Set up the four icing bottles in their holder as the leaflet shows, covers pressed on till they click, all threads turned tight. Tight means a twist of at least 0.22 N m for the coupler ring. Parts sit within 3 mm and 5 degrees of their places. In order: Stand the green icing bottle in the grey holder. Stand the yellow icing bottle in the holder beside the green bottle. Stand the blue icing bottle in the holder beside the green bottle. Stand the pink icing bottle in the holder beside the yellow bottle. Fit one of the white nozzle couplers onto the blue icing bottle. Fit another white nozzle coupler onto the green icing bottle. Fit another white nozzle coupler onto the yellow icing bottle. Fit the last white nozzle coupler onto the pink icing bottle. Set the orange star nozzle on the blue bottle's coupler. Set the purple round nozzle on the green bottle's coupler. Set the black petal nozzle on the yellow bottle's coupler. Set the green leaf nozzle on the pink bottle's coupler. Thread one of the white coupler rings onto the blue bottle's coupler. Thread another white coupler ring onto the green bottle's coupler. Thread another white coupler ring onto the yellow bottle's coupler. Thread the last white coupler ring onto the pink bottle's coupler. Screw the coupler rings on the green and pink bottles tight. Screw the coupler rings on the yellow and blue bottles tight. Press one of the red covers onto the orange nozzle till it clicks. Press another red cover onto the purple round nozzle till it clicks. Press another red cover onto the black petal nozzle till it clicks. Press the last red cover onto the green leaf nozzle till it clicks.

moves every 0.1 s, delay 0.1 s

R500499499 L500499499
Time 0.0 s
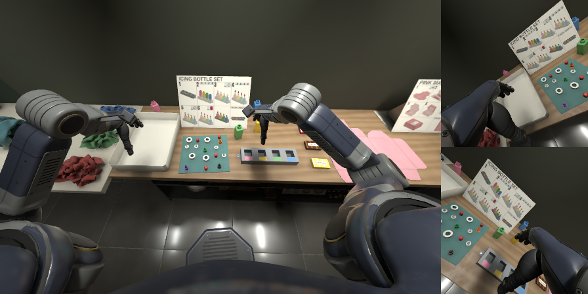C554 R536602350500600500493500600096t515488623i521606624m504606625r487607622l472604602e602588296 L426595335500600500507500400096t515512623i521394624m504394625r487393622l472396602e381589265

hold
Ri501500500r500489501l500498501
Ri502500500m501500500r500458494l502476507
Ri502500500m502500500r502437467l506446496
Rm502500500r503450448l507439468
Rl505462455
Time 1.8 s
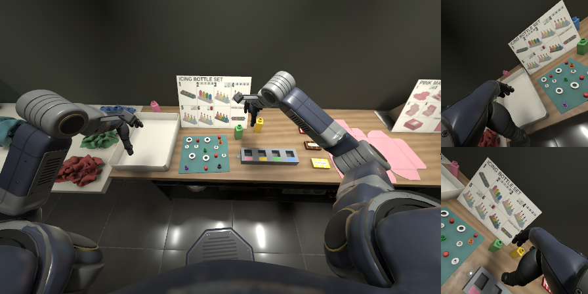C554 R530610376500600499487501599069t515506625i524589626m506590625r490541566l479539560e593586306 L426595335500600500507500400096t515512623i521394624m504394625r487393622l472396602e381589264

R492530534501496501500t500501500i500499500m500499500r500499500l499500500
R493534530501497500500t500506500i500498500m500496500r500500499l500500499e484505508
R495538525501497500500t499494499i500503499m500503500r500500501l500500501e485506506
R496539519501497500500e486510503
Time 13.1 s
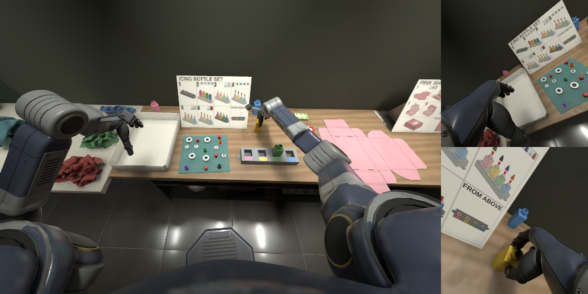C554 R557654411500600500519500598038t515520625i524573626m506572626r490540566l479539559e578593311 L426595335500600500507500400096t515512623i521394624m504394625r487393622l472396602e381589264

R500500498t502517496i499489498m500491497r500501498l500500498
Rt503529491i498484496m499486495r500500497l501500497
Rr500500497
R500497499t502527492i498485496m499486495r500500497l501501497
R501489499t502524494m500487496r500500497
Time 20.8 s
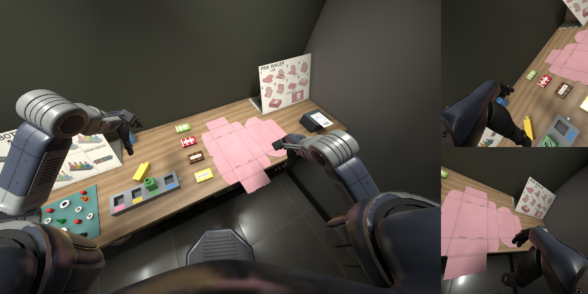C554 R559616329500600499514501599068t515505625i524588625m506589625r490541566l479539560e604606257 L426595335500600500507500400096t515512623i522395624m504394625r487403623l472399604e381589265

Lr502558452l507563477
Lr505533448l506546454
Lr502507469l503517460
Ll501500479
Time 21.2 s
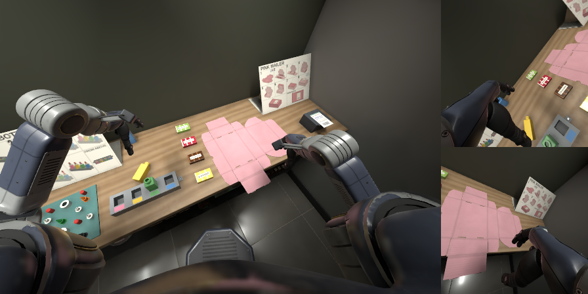C554 R559616329500600499514501599068t515505625i524588625m506589625r490541566l479539560e604606257 L426595335500600500507500400096t515512623i523394624m506394625r490460572l478463572e381589265

Lr500500497
L498500500499499500500t500494501i501510501m500507500l501500497
L492502502498495501500t500488501i501515501m500512500
L486506505496490502500t500488501i500513500m500512500
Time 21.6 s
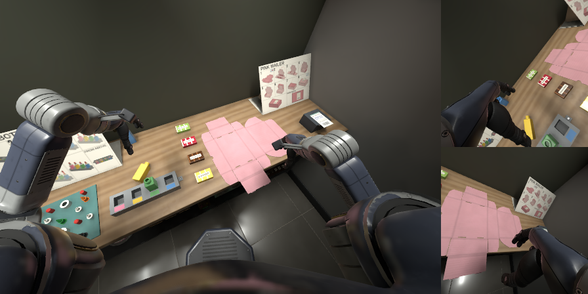C554 R559616329500600499514501599068t515505625i524588625m506589625r490541566l479539560e604606257 L424595336499600498510498401089t515506624i524404626m506400625r490460566l479461560e381588266

L480514508494487502500t500489500i500504500m500511500l500500499
L478520508493485503500t500495500i500503500m500505500
L479524507493484503500t500498500i500502500m501500500
L482526507493484504500t500492500i500506500m500503500r500500499l500500499
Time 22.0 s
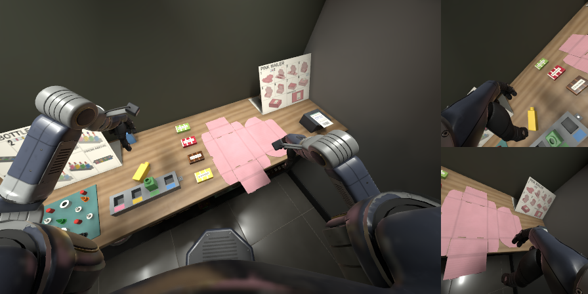C554 R559616329500600499514501599068t515505625i524588625m506589625r490541566l479539560e604606257 L415604339498599487532489406072t515497624i524411625m506409625r490460566l479461560e381588268

L484528506494484505500t500497500i500501500m500502500l501500500e503500508
L485529505494484505500t500499500r500499500l501500500
L487529505494485506500
L489530505494485506500t500502500
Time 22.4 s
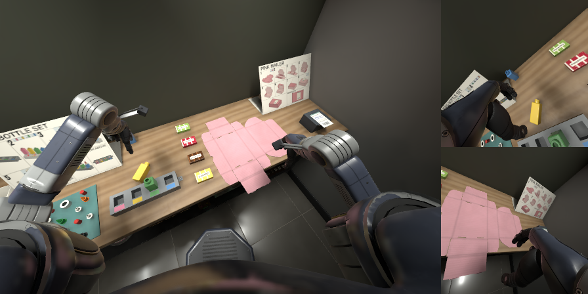C554 R559616329500600499514501599068t515505625i524588625m506589625r490541566l479539560e604606257 L409615341495597478552483416067t515493624i524412625m506411625r490460566l479461559e382589270

L490531504494485506500
L491532503494485507500e510504515
L492532503494485508500e511503517
L493532503494485508500e513505517
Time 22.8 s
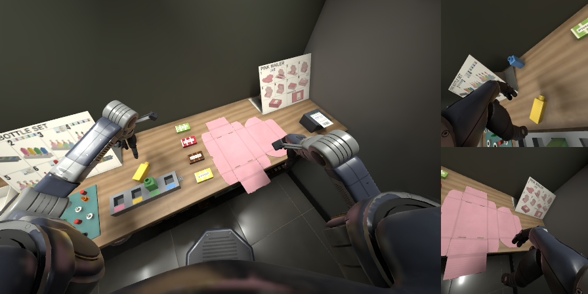C554 R559616329500600499514501599068t515505625i524588625m506589625r490541566l479539560e604606257 L404629343492594467572482433068t515494624i524412625m506411625r490459566l479461559e386591276

L494532502494485508500e515506518
L495532502494486508500
L497533502495486509500
L498533501495486510500
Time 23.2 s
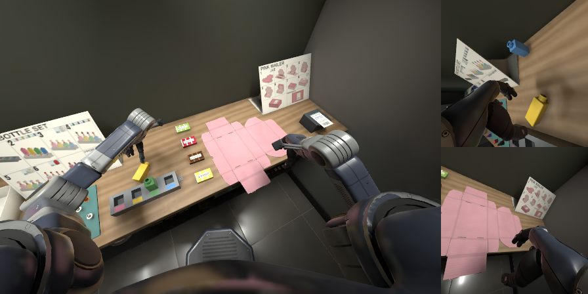C554 R559616329500600499514501599068t515505625i524588625m506589625r490541566l479539560e604606257 L401646344489588454589488455068t515495624i524412625m506411625r490459566l479461559e395595285

L499531500495486510500
L499526500495488509500
L499520500496490508500
L500514500498493506500
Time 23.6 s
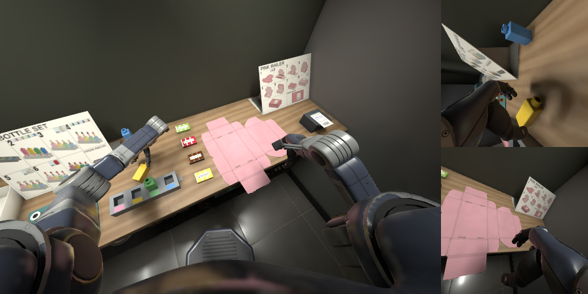C554 R559616329500600499514501599068t515505625i524588625m506589625r490541566l479539560e604606257 L400658344487583445597498474068t515495624i524412625m506411625r490459566l479461559e406598293

L500508499
L500504499500499500500
hold
hold
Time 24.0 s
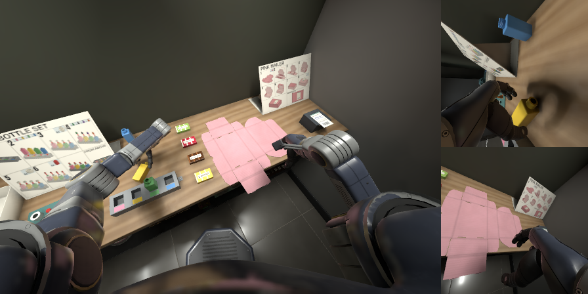C554 R559616329500600499514501599068t515505625i524588625m506589625r490541566l479539560e604606257 L400660345487582444597500477068t515495624i524412625m506411625r490459566l479461559e408598295

hold
hold
hold
L500499498
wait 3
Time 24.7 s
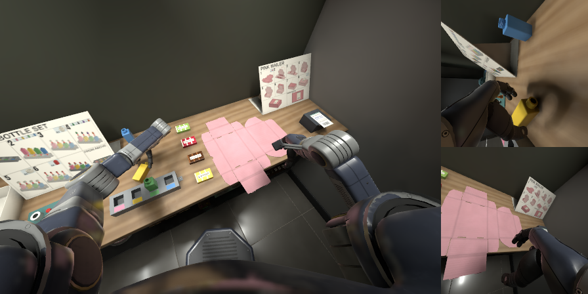C554 R559616329500600499514501599068t515505625i524588625m506589625r490541566l479539560e604606257 L400660344487582444597500477068t515495624i524412625m506411625r490459566l479461559e408598295

hold
L499502499
L499504499
L500505499
L500505499
L500505499
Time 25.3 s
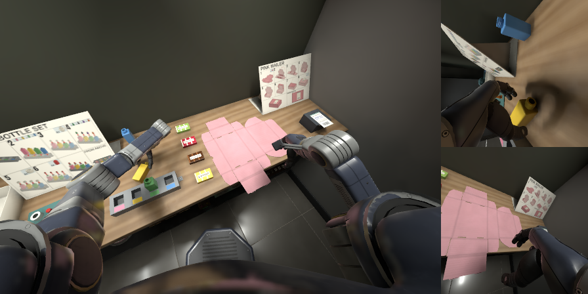C554 R559616329500600499514501599068t515505625i524588625m506589625r490541566l479539560e604606257 L400662344487582444597500477068t515495624i524412625m506411625r490459566l479461559e409599295

L499505498
L499505498
L500505499
L500505499e502498503
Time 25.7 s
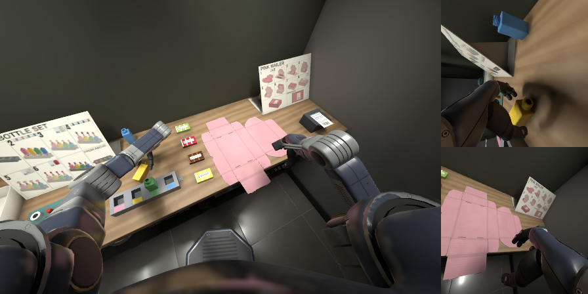C554 R559616329500600499514501599068t515505625i524588625m506589625r490541566l479539560e604606257 L400664344487582444597500477068t515495624i524412625m506411625r490459566l479461559e409599295

L500505499
L500505499
L500505499
L499503499
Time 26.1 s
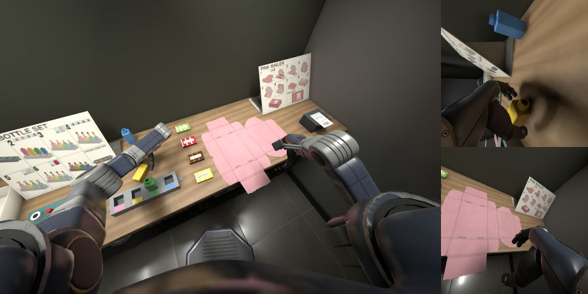C554 R559616329500600499514501599068t515505625i524588625m506589625r490541566l479539560e604606257 L400667344487582444597500477068t515495624i524412625m506411625r490459566l479461559e411599296

hold
hold
L501501499t500497500i500503500m500502500
L501502499t500489500i500511500m500511500
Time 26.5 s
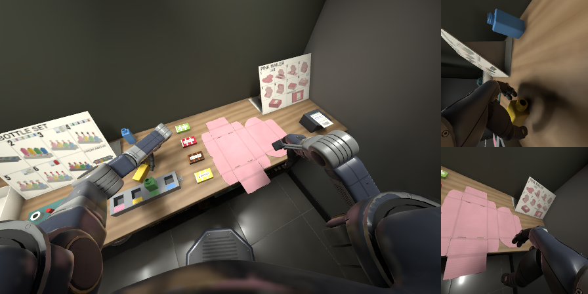C554 R559616329500600499514501599068t515505625i524588625m506589625r490541566l479539560e604606257 L400668344487582444597500477068t515494624i524412625m506411625r490459566l479461559e411599296

Lt500488500i500512500m500512500
Lt500489500i500512500m500512500
Lt500490500i500505500m500510500
Li500505500m500505500
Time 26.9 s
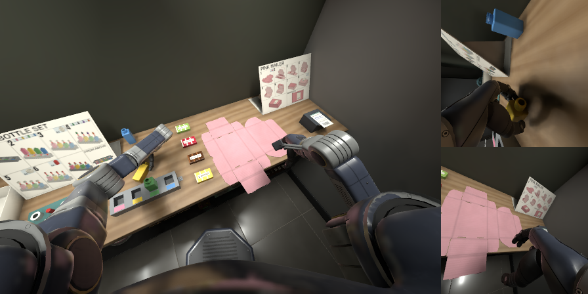C554 R559616329500600499514501599068t515505625i524588625m506589625r490541566l479539560e604606257 L400669344487582444597500477039t515480624i524426625m506426625r490459566l479461559e411600296

Lt500498500i500499500m500501500
Lt501490498i499506499m500506498r500500499l500500499
Lt502477494i499512498m500512496r500500497l500500498
Lt502471490i498516496m500516494l500500497
Lt502474492i499514497m499514495r500500497
L500496499i498515496m499515495r500500497l501500497
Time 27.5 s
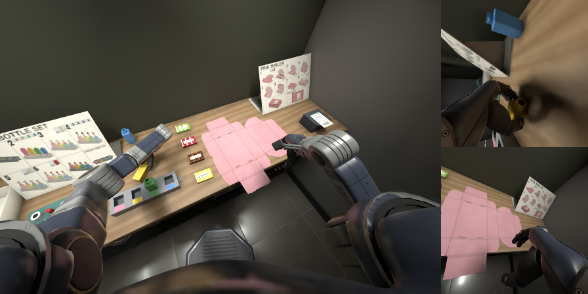C554 R559616329500600499514501599068t515505625i524588625m506589625r490541566l479539560e604606257 L400669344487582444597500477034t516477624i524428625m506428625r490460563l479461557e411600296

L500492499t501477494i499514497m499514496
L500487499t501479494i499513497m500513496r500500497l500499498
L500484499t501481495i499511498m500511497r499500497l500500498
L499482499501500499500t500483496i499509498m500510497l500500498
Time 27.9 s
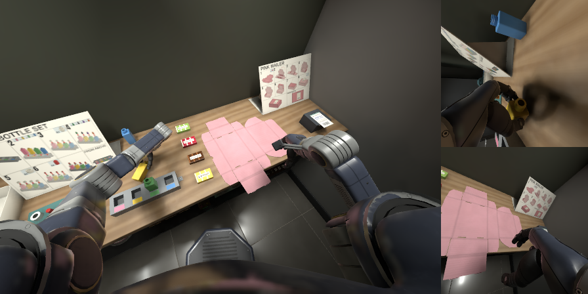C554 R559616329500600499514501599068t515505625i524588625m506589625r490541566l479539560e604606257 L400664344487582444597500477035t516478624i524429625m507429626r490460559l479460554e409599295

L499482498502501497500t500484496i499508498m499509497r500499497l500499498
L499483496505503493500t500486497r500499498
L499483494507505488500i499507499m500508497l500499499
L498483492509505486500t501484497i499508499m500509497r500499499l500499499e475501473
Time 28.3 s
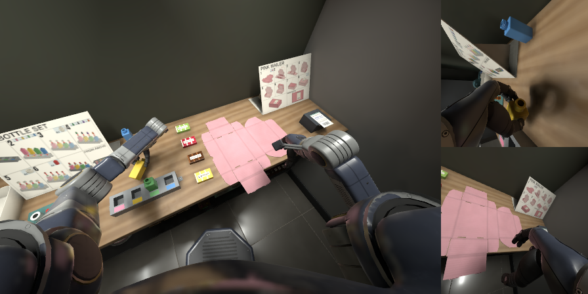C554 R559616329500600499514501599068t515505625i524588625m506589625r490541566l479539560e604606257 L400658344492586450596494473035t515479624i524429625m506429626r490459557l479459552e404598291

L498484490510505486500t501482496e477502470
L499486488510506486500r500499499
L500487487510506486500t501483496r499499499
L500488486511506487500t501484496
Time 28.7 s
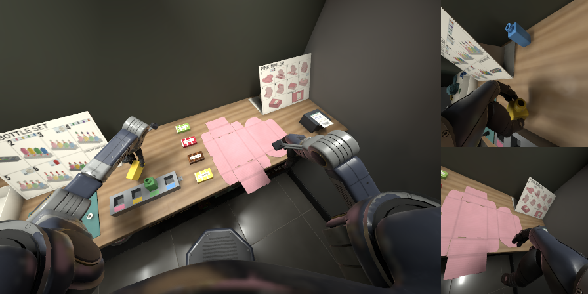C554 R559616329500600499514501599068t515505625i524588625m506589625r490541566l479539560e604606257 L400651340510593465589476461035t515479624i524429626m506429626r490458556l478458551e393601273

L499489485511506488500t501485497
L499489485511506488500r500499500
L499490484511506488500t501484496
L499491484512506488500e504510459
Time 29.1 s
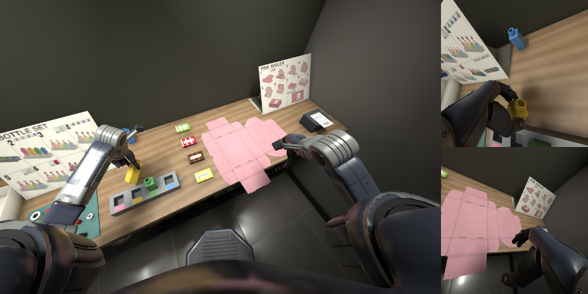C554 R559616329500600499514501599068t515505625i524588625m506589625r490541566l479539560e604606257 L400646334525595480580469448035t515479624i524429626m506429626r490457556l478458551e391606255

L500492484513506488500e508511459
L500493483513506489500
L500493482513506489500
L500493482513506490500
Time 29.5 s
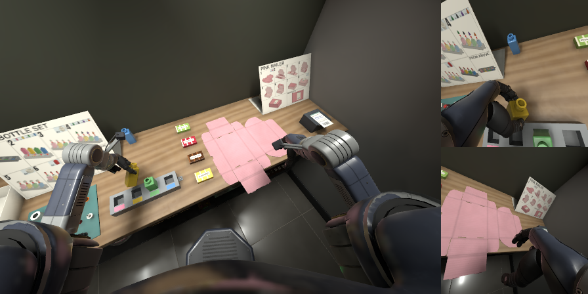C554 R559615329500600499514501599068t515505625i524588625m506589625r490541566l479539560e604606258 L401643328540592496568467435035t515479624i524429626m506429626r490457556l478458551e398612237

L500494483513506490500
L500495485513506491500e547525487
L498494486513505492500e571538513
L500497484513505492500e572532526
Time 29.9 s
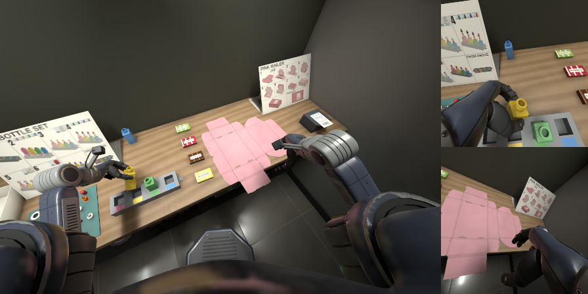C554 R559616329500600499514501599068t515505625i524588625m506589625r490541566l479539560e604606258 L401640322553584511558474423035t515479624i524429626m506429626r490457556l478458551e419624232

L501500481513505491500e556519522
L501499480514505491500e539509517
L500499481515506492500e527505513
L499501482515505492500e519502510
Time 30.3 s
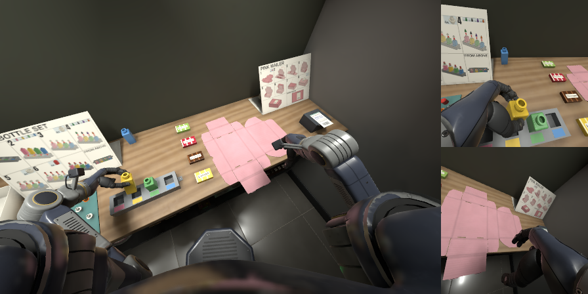C554 R559616329500600499514501599068t515505625i524588625m506589625r490541566l479539560e604606258 L401640314564573524549485414035t515479624i524429626m506429626r490457556l478458551e439629240

L500503483515504492500
L500504487514503494500
L499505492511503495500
L499505496506502497500t502483497i499508498
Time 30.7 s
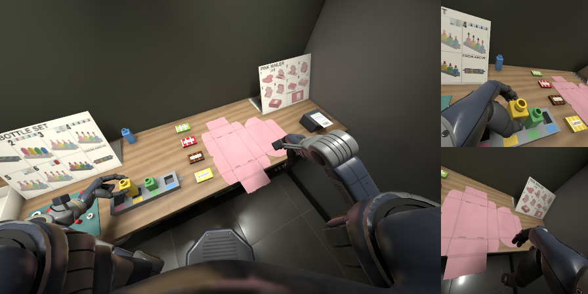C554 R559616329500600499514501599068t515505625i524588625m506589625r490541566l479539560e604606258 L401641310573560534544498410035t515479624i524429626m506429626r490457556l478458551e444630243

L500504498502501499500
L500503499
L500501499
hold
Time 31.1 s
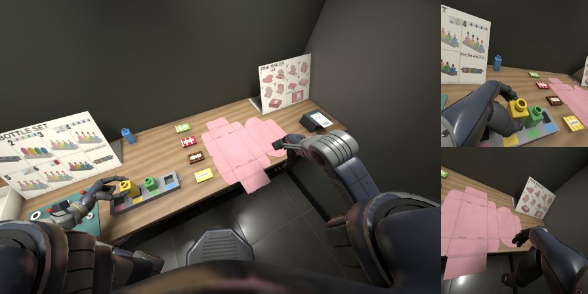C554 R559616329500600499514501599068t515505625i524588625m506589625r490541566l479539560e604606258 L401643309573558535543500410035t515479624i524429625m506429625r490457556l478458551e444630243

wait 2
L499500499500500499500t502484497
L499502499e500501503
L500503499
L501504500
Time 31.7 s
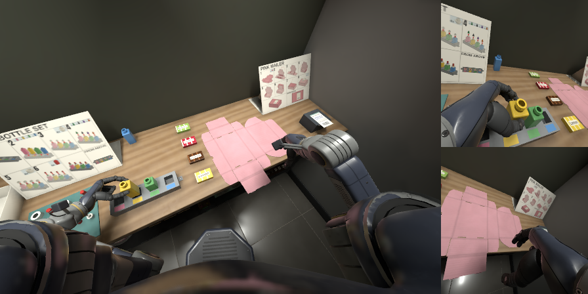C554 R559616329500600499514501599068t515505625i524588625m506589625r490541566l479539560e604606258 L401643309574558535543499410035t515479624i524429625m506429625r490457556l478458551e444630244

L500505499
L500505499
L500505499
L500505499
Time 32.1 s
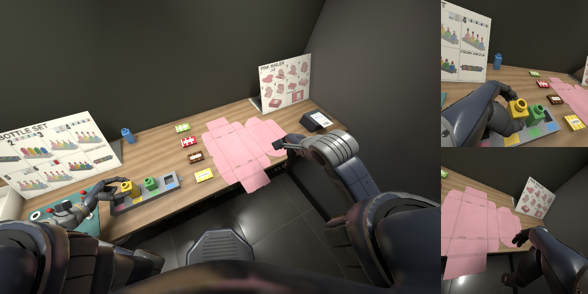C554 R559616329500600499514501599068t515505625i524588625m506589625r490541566l479539560e604606258 L401646310574558535543499410035t515479624i524429625m506429625r490457556l478458551e445630244

L500505499
L500505499
L500505499
L500505498
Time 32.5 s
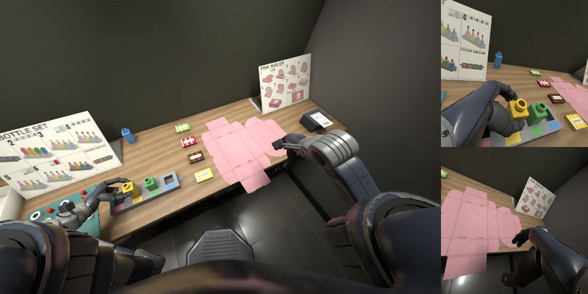C554 R559616329500600499514501599068t515505625i524588625m506589625r490541566l479539560e604606258 L401648310574558535543499410035t515479624i524429625m506429625r490457556l478458551e445630244

L500505498
L500504499
L500504499
L500505499
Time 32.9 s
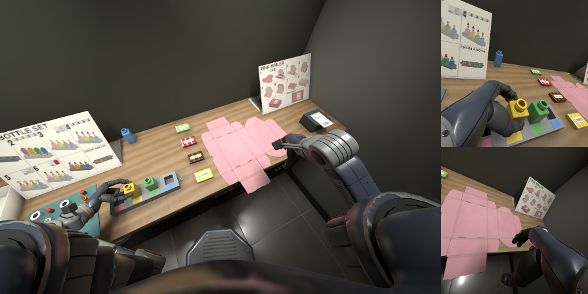C554 R559616329500600499514501599068t515505625i524588625m506589625r490541566l479539560e604606258 L401650309574558535543499410035t515479624i524429625m506429625r490457556l478458551e445630244

L500505499
L500505499
L500504499
hold
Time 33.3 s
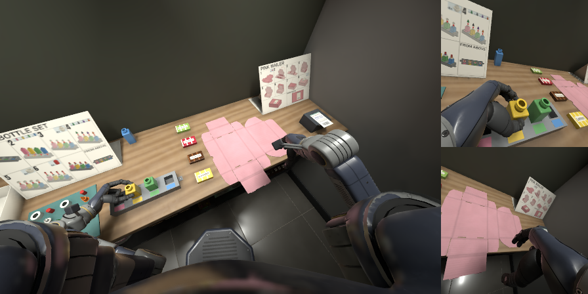C554 R559616329500600499514501599068t515505625i524588625m506589625r490541566l479539560e604606258 L401653309574558535543499410035t515479624i524429625m506429625r490457556l478458551e445630244

hold
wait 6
Lt502491499i500504500m500505499
L500498499t500499500i500501500m500501500
Lt500501500i500499500m500499500
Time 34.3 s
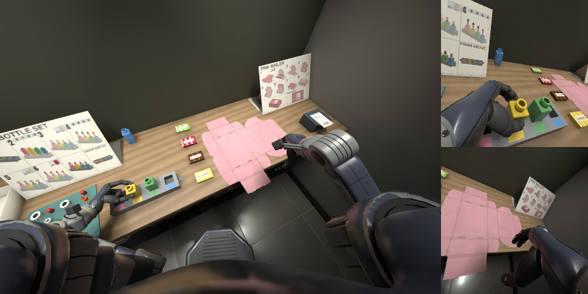C554 R559616329500600499514501599068t515505625i524588625m506589625r490541566l479539560e604606258 L401653309574558535543499410037t515480625i524429626m506429626r490457556l478458551e446630244

L500498499t500502500i500497500m500497500
L500497499t500503500i500496500m500496500
L500494499t500506500i500493500m500493500r500501502l500501501
L500486499t500514500i500486500m500486500r500503503l500501504
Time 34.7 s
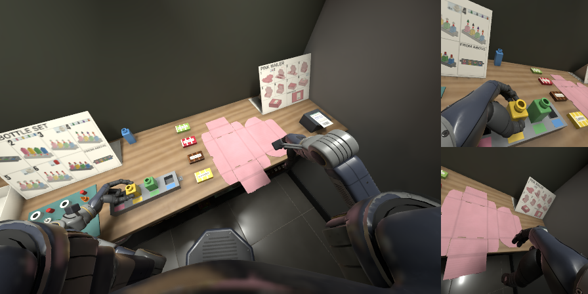C554 R559616329500600499514501599068t515505625i524588625m506589625r490541566l479539560e604606258 L401652310574558535543499410045t515484625i524424626m506424626r490457556l478459551e445630244

L500477499500500501500t500511500r500502506l500501503
L501468499499499505500r500501505l501501505
L501462502497498509500l500500503e500500504
L495468518497498512500r500500502l500500503
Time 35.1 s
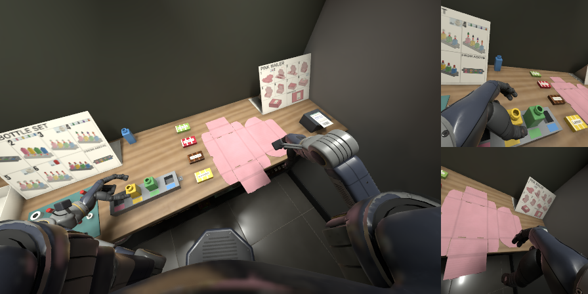C554 R559616329500600499514501599068t515505625i524588625m506589625r490541566l479539560e604606258 L401639310569564535545500411067t515495625i524413626m507412626r490459563l478460557e445630245

L489478535497498515500i500499500r500500502
L486487543497498516500r500500502
L486492546497497516500r500500502l501500501
L486494547497497516500r500500502
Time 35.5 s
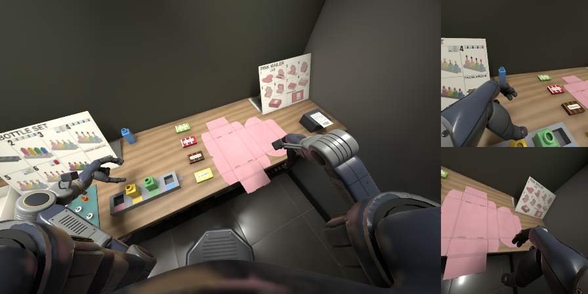C554 R559616329500600499514501599068t515505625i524588625m506589625r490541566l479539560e604606258 L395633328551580533546506412068t515495625i524412626m507412626r490460565l478460558e435629246

L487496547497497516500
L488498547497496517500l500501501e471493512
L487499546497496517500
L486501546498497517500
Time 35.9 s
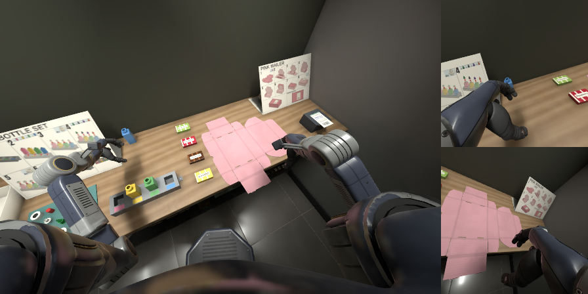C554 R559615329500600499514501599068t515505625i524588625m506589625r490541566l479539560e604606258 L390632346531590530548513413068t515495625i524412626m507412626r490460566l479460559e424627250

L486503546498497516500
L484504545497497517500
L482505544497496517500
L481507543498496517500
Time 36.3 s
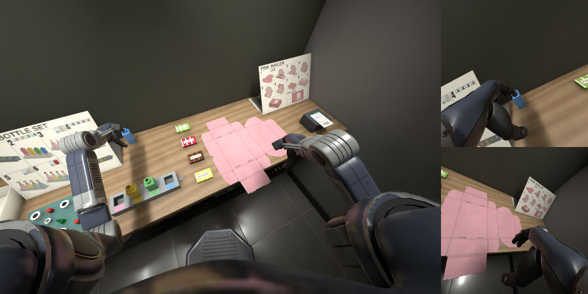C554 R559615329500600499514501599068t515505625i524588625m506589625r490541566l479539560e604606258 L381633370504596526547521414068t515495625i524412626m507412626r490460566l478461559e412619264

L480509541498497517500
L478511538498497517500e489481528
L477513533498497517500
L479512522498497515500
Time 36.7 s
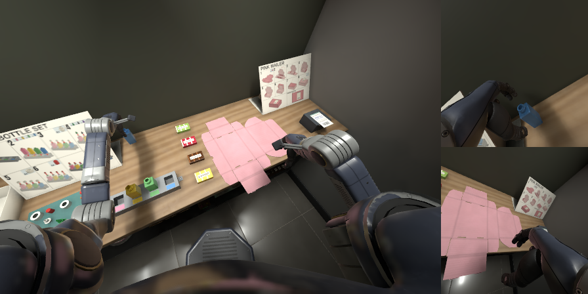C554 R559616329500600499514501599068t515505625i524588625m506589625r490541566l479539560e604606257 L371637387479595523544530415068t515495625i524412626m507412626r490460566l478461559e407612277

L483511512499498511500
L489509504500499506500
L495506499
L499502498500499501500
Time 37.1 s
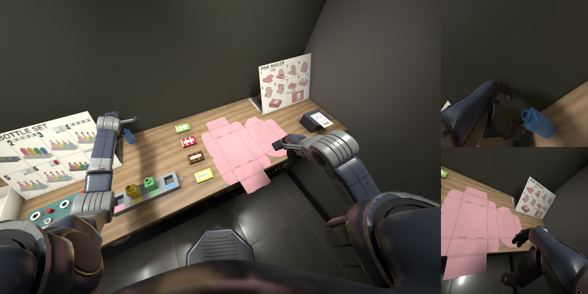C554 R559616329500600499514501599068t515505625i524588625m506589625r490541566l479539560e604606257 L367641391469593521543533416068t515495625i524412626m507412626r490460566l478461559e407610280

hold
L500501499
hold
hold
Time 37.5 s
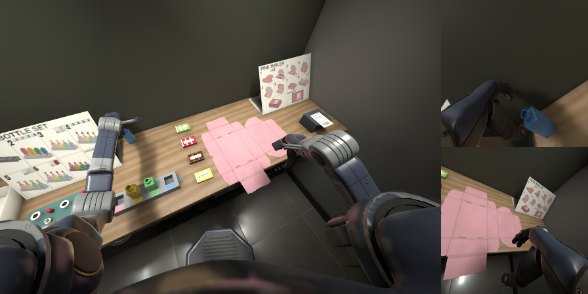C554 R559616329500600499514501599068t515505625i524588625m506589625r490541566l479539560e604606257 L366642391469593521543534416068t515495625i524412626m507412626r490460566l478461559e408610281

hold
L499498498502501495500
L498497497504502490500
L497496497506503489500
L498497498506502489500
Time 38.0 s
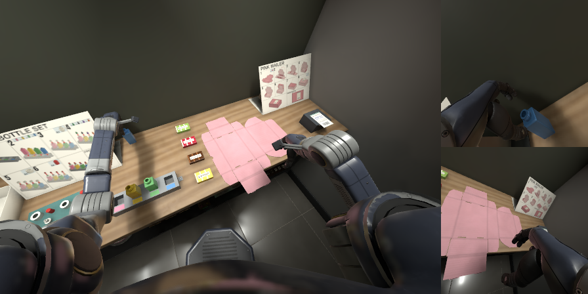C554 R559616329500600499514501599068t515505625i524588625m506589625r490541566l479539560e604606257 L366641391478594525544533417068t515495625i524412626m507412626r490460566l478461559e406610279

L499500499503501493500
L500502499
hold
hold
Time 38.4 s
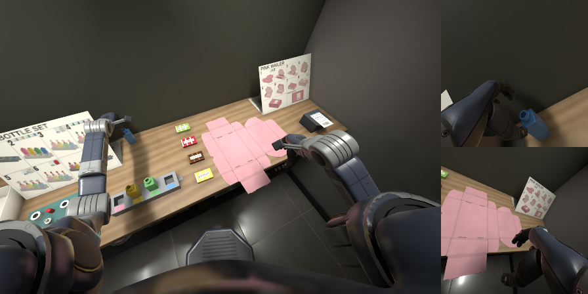C554 R559616329500600499514501599068t515505625i524588625m506589625r490541566l479539560e604606257 L366641391486595529546532417068t515495625i524412626m507412626r490460566l478461559e406610278

hold
hold
L500516499
L501532500
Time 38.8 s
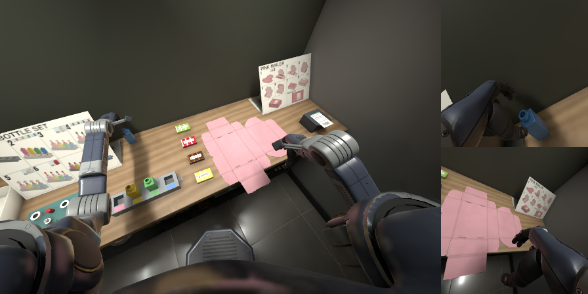C554 R559616329500600499514501599068t515505625i524588625m506589625r490541566l479539560e604606257 L366644391486595529546532417068t515495625i524412626m507412626r490460566l478461559e406610279

L501534499
L500525499
L500513499
hold
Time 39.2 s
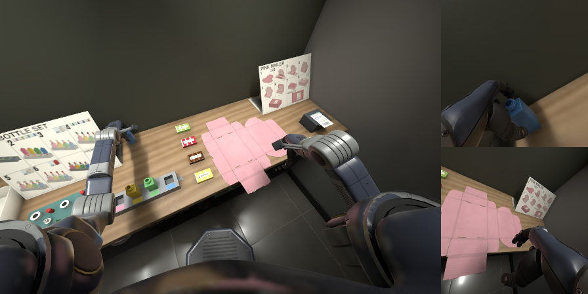C554 R559616329500600499514501599068t515505625i524588625m506589625r490541566l479539560e604606257 L366656391486595529546532417068t515495625i524412626m507412626r490460566l478461559e408611279

L501499498
hold
L500499499
hold
Lt500497500i500503500m500504500
